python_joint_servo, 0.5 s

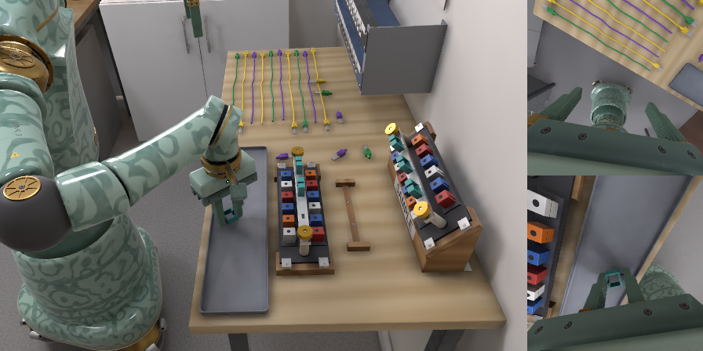R joints 74 83 -65 118 117 -105 -42, 424 -407 30, 0 0 -100, -94 -34 0, 28. L joints 136 21 -99 101 -94 105 -136, 457 48 228, 0 0 -100, 0 -100 0, 110. Torso joints 206. Camera 360 -968 625, 18 72 -67, 96 -27 -4
right.servo_j([1.283, 1.442, -1.140, 2.067, 2.036, -1.831, -0.731])
right.gripper.move(0.028)
left.servo_j([2.373, 0.360, -1.730, 1.769, -1.641, 1.840, -2.368])
left.gripper.move(0.110)
torso.move(0.206)

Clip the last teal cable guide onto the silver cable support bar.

right.servo_j([1.276, 1.441, -1.142, 2.066, 2.025, -1.820, -0.739])
right.gripper.move(0.000)
